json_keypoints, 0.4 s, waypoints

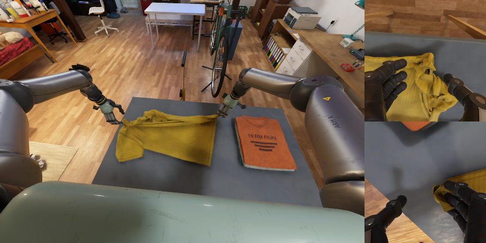R 701 -221 81, 8 18 -98, -92 40 0, 65, tips 0 -42 145, 23 40 146, 0 40 146, -23 40 146. L 578 456 83, -1 -29 -96, 100 -3 0, 63, tips 0 41 145, 23 -40 147, 0 -40 147, -23 -40 147. Base. Head 5 55. Camera 129 8 736, 57 5 -82, 9 -100 0
{"right": {"points": [691.6, -243.0, 198.8, 740.0, -238.0, 81.2, 662.5, -204.0, 81.2], "thumb": [0.0, -42.0, 145.0], "index": [23.0, 39.7, 146.4], "middle": [0.0, 40.3, 146.3], "ring": [-23.0, 40.1, 146.2]}, "left": {"points": [578.6, 490.8, 198.1, 619.4, 454.7, 83.3, 536.0, 457.2, 83.3], "thumb": [0.0, 41.3, 145.3], "index": [23.0, -39.8, 146.7], "middle": [0.0, -39.8, 146.9], "ring": [-23.0, -40.3, 146.7]}, "base": [0.0, 0.0, 0.000], "head": [0.088, 0.958]}

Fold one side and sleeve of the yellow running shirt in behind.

{"right": {"points": [612.9, -227.6, 269.5, 654.8, -234.9, 149.6, 577.6, -201.3, 150.2], "thumb": [0.0, -40.9, 145.0], "index": [23.0, 39.6, 146.0], "middle": [0.0, 38.7, 146.3], "ring": [-23.0, 38.5, 146.2]}, "left": {"points": [519.4, 462.3, 264.3, 563.1, 448.6, 145.8, 479.5, 442.5, 145.3], "thumb": [0.0, 40.4, 145.2], "index": [23.0, -39.0, 146.8], "middle": [0.0, -38.5, 147.0], "ring": [-23.0, -39.2, 146.7]}}
